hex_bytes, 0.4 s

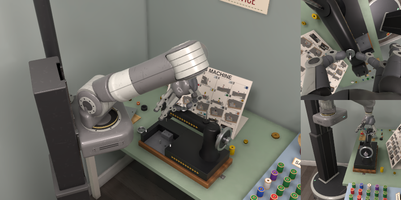R 121 1063 1282, 0 100 0, -95 0 -32, 26, tips 0 -26 158, 30 114 165, 0 23 160, -30 115 165. Base. Camera 1321, -1 62 79, 100 2 0

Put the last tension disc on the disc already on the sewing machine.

7F97FF75B800800800C858007D37FF80083A7D28008308018008347D1800800800
